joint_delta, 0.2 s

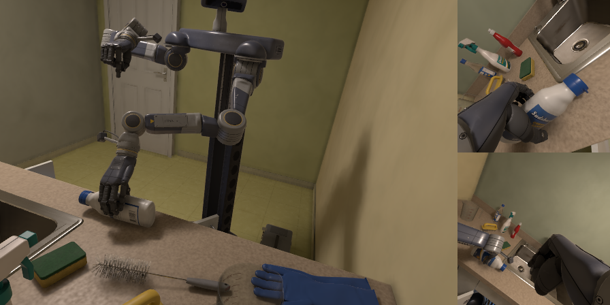R joints 48 99 -70 117 65 -57 53, 491 -42 1292, 32 27 -91, 81 43 41, 0, tips 21 44 80, 17 47 124, 6 44 75, -10 40 66, -22 39 60. L joints 22 61 -77 62 22 -76 65, 643 183 965, -6 12 -99, -92 -40 0, 73, tips 15 -2 125, 21 -90 126, 4 -91 125, -12 -91 122, -27 -89 109. Torso joints 710. Camera 991 796 1437, -76 -53 -39, -61 79 12

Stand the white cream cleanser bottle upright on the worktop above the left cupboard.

R500501501500502499499500t501500500i500499500m499500500r500500500l500500501 L501494495497496509505499t500500500i500500500m500500500r500500500l499496498 T499
